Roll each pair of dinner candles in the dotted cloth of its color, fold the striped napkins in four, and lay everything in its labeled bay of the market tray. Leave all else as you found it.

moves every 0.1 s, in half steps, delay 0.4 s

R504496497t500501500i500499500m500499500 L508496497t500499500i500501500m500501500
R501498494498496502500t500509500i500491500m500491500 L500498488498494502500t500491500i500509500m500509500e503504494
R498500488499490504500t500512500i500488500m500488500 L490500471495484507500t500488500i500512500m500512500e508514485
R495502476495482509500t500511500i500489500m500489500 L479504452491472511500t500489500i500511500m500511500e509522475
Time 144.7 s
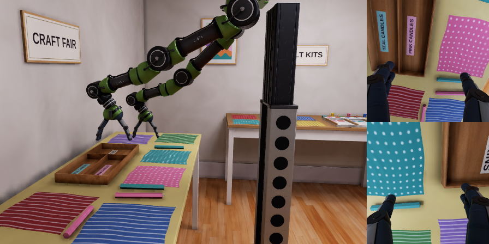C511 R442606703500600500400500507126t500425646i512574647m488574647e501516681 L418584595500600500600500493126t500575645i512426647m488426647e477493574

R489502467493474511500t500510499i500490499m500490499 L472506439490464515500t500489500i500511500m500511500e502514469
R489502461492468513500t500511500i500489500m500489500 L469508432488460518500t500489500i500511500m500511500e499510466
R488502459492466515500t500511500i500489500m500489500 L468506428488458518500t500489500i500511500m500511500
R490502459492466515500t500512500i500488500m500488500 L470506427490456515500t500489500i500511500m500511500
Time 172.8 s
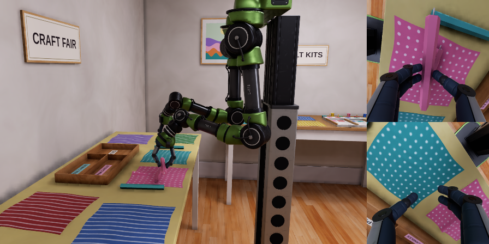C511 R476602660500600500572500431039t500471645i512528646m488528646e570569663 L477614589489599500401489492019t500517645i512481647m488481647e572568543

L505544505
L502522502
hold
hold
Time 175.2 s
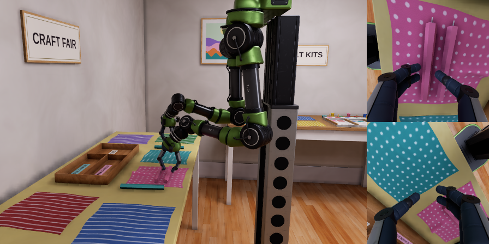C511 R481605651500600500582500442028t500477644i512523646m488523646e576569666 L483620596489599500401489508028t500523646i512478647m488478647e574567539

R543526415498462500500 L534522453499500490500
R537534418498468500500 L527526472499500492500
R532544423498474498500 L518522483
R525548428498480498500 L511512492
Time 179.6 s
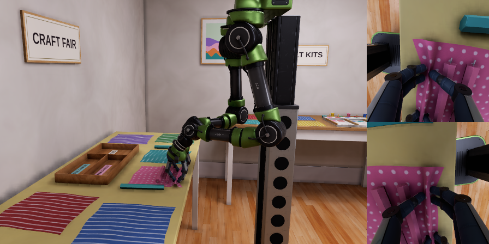C511 R496629613500600500599500488008t500487645i512512646m488512646e575568672 L492629580500600500400500508005t500511645i512489646m488489646e585564537

Rt500504500i500496500m500495500 Lt500496500i500504500m500504500
R502504502t500505500i500496500m500495500 Lt500501500i500505500m500505500
Rt500499500i500495500m500499500 Li500506500m500506500
Rt500502499i500499500m500497499 Li500506499
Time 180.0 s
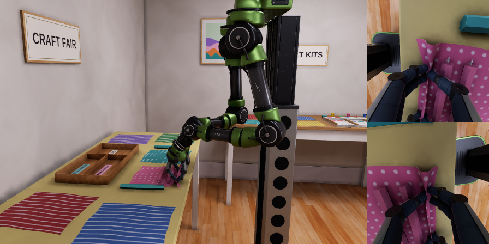C511 R496629613500600500599500488000t500491645i512507646m488508646e575568672 L492629580500600500400500508000t500506645i512493646m488493646e585564537

Rt500513493i500490495m500489495 Lt500487494i500508496m500508496
Rt500524486i500483490m500481490 Lt500475487i500516491m500516491
Rt500530480i500477486m500475486 Lt500468480i500522486m500522486
Rt500529482m500477487
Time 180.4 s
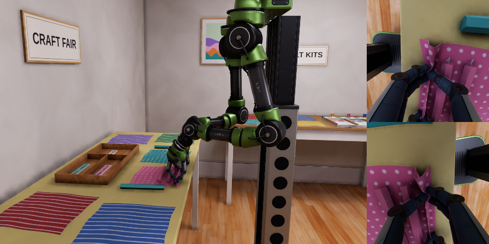C511 R496629613500600500599500488000t500491646i512504647m488507647e575568672 L492629580500600500400500508000t500509646i512496647m488496647e585564537

Ri500478487
hold
R500500502 L502502500
R498492502500500498500 L502498500500500498500
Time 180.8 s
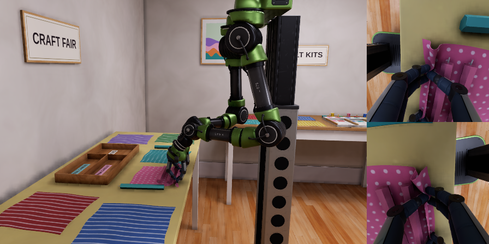C511 R496629613500600500599500488000t500494644i512503646m488504646e575568672 L492629580500600500400500508000t500506645i512497646m488496647e585564537

R494484503499500494500 L500492500499500496500
R488476502498500488500 L496484499499500494500
R484472502500500486500 L492476499499500490500
R480472503500500482500 L486474500498500486500
R480476503500500482500 L482476500498500482500
R478482503497498480500 L480480501499500480500
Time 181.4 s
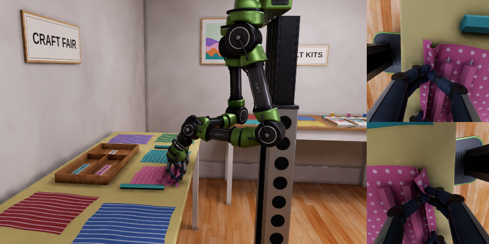C511 R496627613502600499599498488000t500494644i512503646m488504646e575569671 L492628580501600500400501508000t500506645i512497646m488496647e585564537

R478488503497498480500 L480482503499500478500
R478490503499500480500 L478486503499500480500
R478492503499500480500 L476488501497500480500
R478494501499500480500 L474492502497500480500
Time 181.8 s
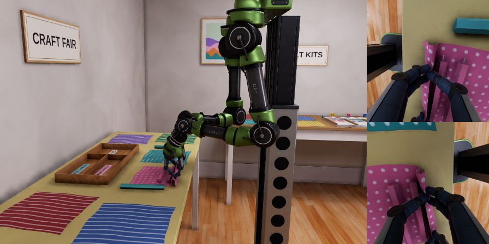C511 R492623613513599499598487488000t500494644i512503646m488504646e571569666 L490624580510600499401510508000t500506645i512497646m488496647e580566541

R476496503500500482500 L474494502499500478500
R476496501500498482500 L474496502499500478500
R476498503498498482500 L474496502499500478500
R478498503497500480500 L474498502497500478500
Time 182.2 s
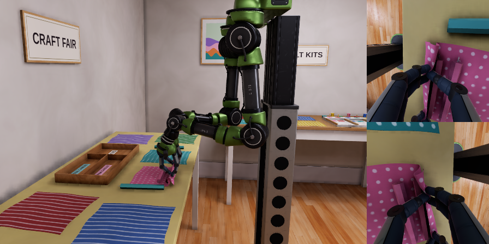C511 R489621614525597498596475489000t500495644i512503646m488504646e564569661 L486622580522598498403522508000t500506645i512497646m488496647e572568546

R478498503497500480500 L474498502497500480500
R476498501499500480500 L474500502497500480500
R474500502500500482500 L474500502499500480500
R474502502500500482500 L474500502499500480500
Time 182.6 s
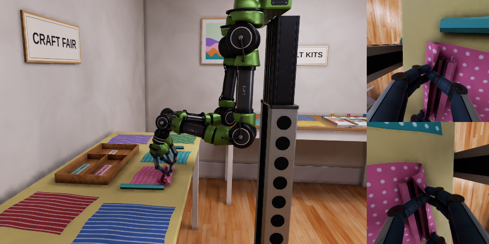C511 R484621614536593497593464490000t500495644i512503646m488504646e557569657 L481621580535594498407535508000t500506645i512497646m488496647e561569551

R472502504498500482500 L472500502499500480500
R474502503498498482500 L474502502498500482500
R478500503498498486500 L478502501498500486500
R484500502499500490500 L484500500499500490500
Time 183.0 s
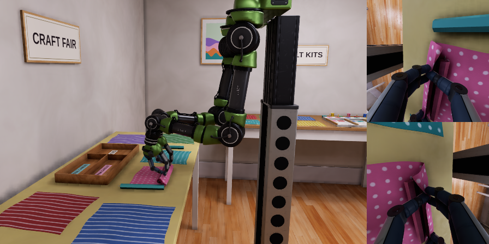C511 R480621614547588497588453490000t500495644i512503646m488504646e548567653 L477621581546589497412547508000t500505645i512497646m488496647e550569554

R492500501499500494500 L492500501499500494500
R498500502 L496498501
hold
L502498500500500500500
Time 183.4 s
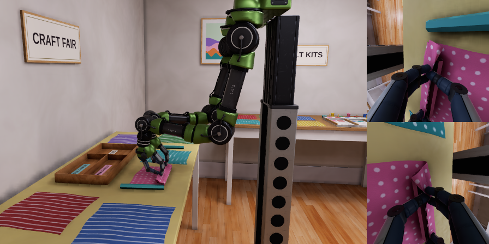C511 R476621614555583496583444491000t500495644i512503646m488504646e539565650 L472622581555583496417556507000t500505645i512497646m488496647e540568557

hold
L502500500
hold
hold
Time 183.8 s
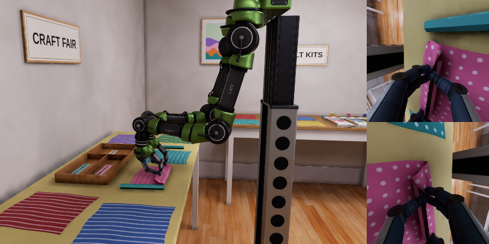C511 R475621615557582496582443492000t500495644i512503646m488504646e537564650 L471622581557582496418557507000t500505645i512497646m488496647e537567558

hold
R498498500t500523486i500482490m500481490 L498498500t500475485i500517490m500518489
R494496501t500508495i500496496m500495496 L494496501t500491494i500504496m500504496
R486494502t500491500i500511500m500509500 L488494500500500502500t500509500i500489500m500490500
R482490502501500504500t500486502i500515501m500514501 L482490500501500504500t500515501i500485501m500486501
R474484503502500512500t500483503i500516502m500515501 L474484502502500512500t500517502i500484501m500485501
R468480502502500518500t500490502i500510501m500509501 L468480502500500518500t500510501i500491501m500491501
R466480503501500524500t500497500i500503500m500503500 L466480505501500524500t500503500i500497500m500497500
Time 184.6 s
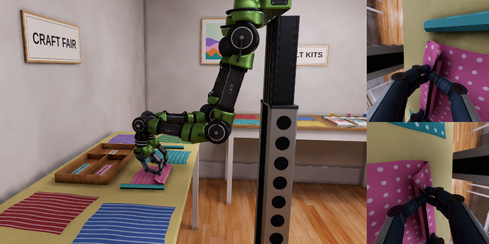C511 R474621615557582496582443492000t500495644i512503646m488505646e537564650 L471622581557582496418557507000t500505645i512496646m488496646e537567558

R468484502502500526500 L466484505502498526500
R468486504502502528500 L466486505502498528500t500499500
R468488504502502530500 L466486505502498530500
R468490504502502530500 L468490504500498530500
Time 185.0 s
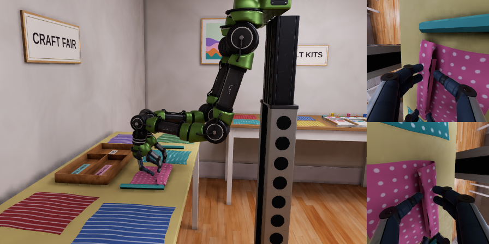C511 R470619615553585496584447491022t500480646i512519647m488519647e535564649 L466620581553585497415553507022t500520646i512481646m488482647e535566558

R470492504502500530500 L468492504500498530500
R469500506502500528500 L468500504502498528500
R468508504502500528500 L466506505502498528500
R468516504502502528500 L468518504502498528500
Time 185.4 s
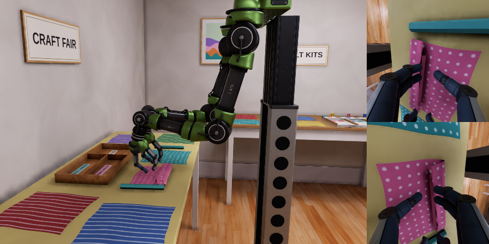C511 R463617616538592497592462490022t500480645i512519646m488519647e538564650 L460617582538592498408538507022t500520645i512481646m488481647e538567558

R470522504502502530500 L468522504502498530500
R474524503502502528500 L473524506502498528500
R478522503503500524500 L476522503501498524500
R484516502502500518500 L482516504500500518500
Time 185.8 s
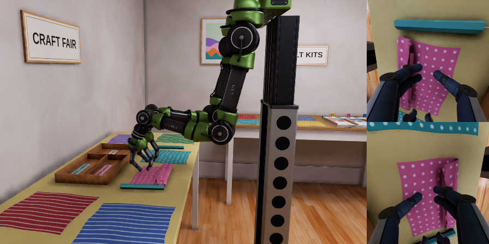C511 R456617616520598498597480489022t500480645i512519646m488519647e542566651 L453617583520598499402520506022t500520646i512481646m488481647e542568557

R488510502502500512500 L488510502500500512500
L494504503501500508500
R498502502
R502500502500500502500
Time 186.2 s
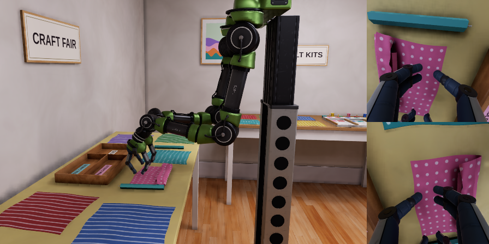C511 R452621617506600499599494488022t500480645i512519646m488519647e544567652 L448621583506600500400506505022t500520646i512481646m488481647e544568556

hold
hold
R500506500 L500506500
R498514500500500498500 L498514500500500498500
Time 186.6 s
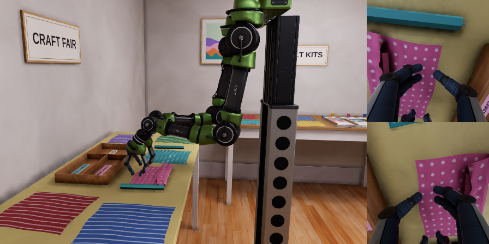C511 R450622617501600500599499488022t500480645i512519646m488519647e545567652 L446623584500600500400500505022t500520646i512481646m488481647e546569556

R498520500 L498522498
R498524500 L498524500499500496500
R498524500500500498500 L496522501
R498520500 L496520501500500498500
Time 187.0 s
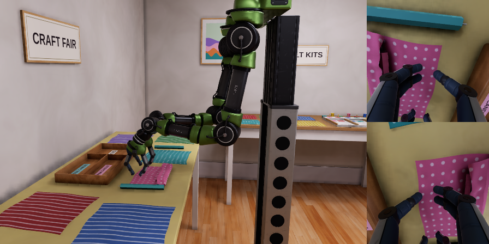C511 R450623617500600500599500488022t500480645i512519646m488519647e546567653 L446623584500600500400500505022t500520646i512481646m488481647e546569556

R500514500500500498500 L498516500
R502510502
L502504502
hold
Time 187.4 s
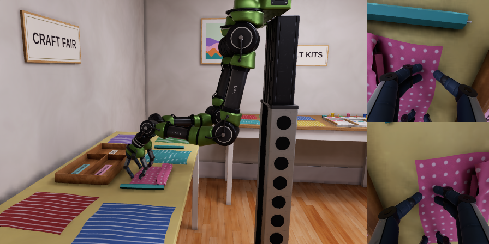C511 R449627617502600500599498488022t500480645i512519646m488519647e544566652 L445627584502600500400502505022t500520646i512481646m488481647e544568557

hold
Rt500504500i500495500m500495500 L502504500500500498500t500496500i500505500m500505500
hold
Rm500495500 Lt500496500m500506500
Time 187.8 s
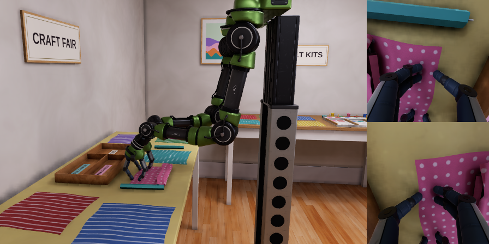C511 R449629617502600500599498488021t500481645i512519646m488519647e544566652 L444629584502600500400502505021t500519645i512481646m488481647e543568557

Rt500504500i500495500m500494500 Lt500496500i500505500m500506500
Rt500504500i500495500 Lt500496500i500505500m500506500
Rt500504500i500495500m500494500 Lt500496500i500505500m500506500
R502504500t500504500i500495500m500494500 Lt500496500i500505500m500506500
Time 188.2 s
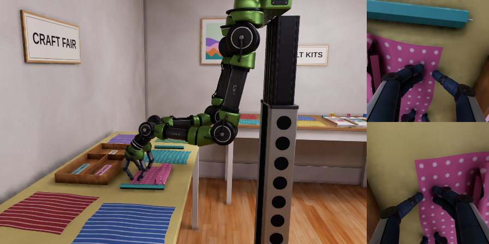C511 R449629617502600500599498488015t500483645i512515647m488516647e543566652 L444629584502600500400502505015t500517645i512485646m488484647e543568557

Rt500504500i500495500m500494500 L504504499t500496500i500505500m500506500
Rt500504500i500495500m500495500 Lt500496500i500505500m500506500
Rt500504500i500495500m500495500 Lt500496500i500505500m500506500
Rt500504500i500495500m500495500 Lt500496500i500505500m500506500
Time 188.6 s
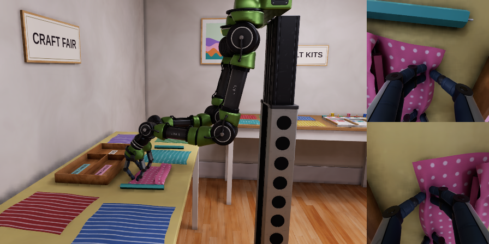C511 R449629617502600500599498488006t500487645i512510647m488510647e544566652 L444629584502600500400502505005t500513645i512490647m488490647e543568557

Rt500504500i500495500m500495500 Lt500495500i500505500
Rt500505500 Lm500501500
R502504502t500502499i500498499m500498499 Lt500494497i500506497m500506497
Rt500513494i500489495m500489495 Lt500482490i500515492m500516492
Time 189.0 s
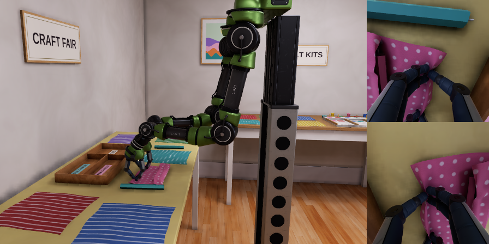C511 R449629617502600500599498488000t500491645i512504647m488504647e543566652 L444629584502600500400502505000t500509646i512495647m488496647e543568557

Rt500523487i500481490m500480490 Lt500473483i500523487m500524487
Rt500530480i500475485m500474485 Lt500470481i500525486m500526485
hold
Rt500529481
hold
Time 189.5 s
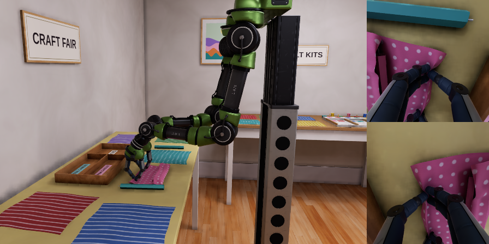C511 R449629617502600500599498488000t500492646i512503647m488504647e543566652 L444629584502600500400502505000t500507645i512497647m488497647e543568557

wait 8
R504494501 L504496499
R506486501500500502500 L506488499498500502500
R508470501501500504500 L508474499499500504500
R512460502501500506500 L514460498499500506500
R518456502502500512500 L520454497502500512500
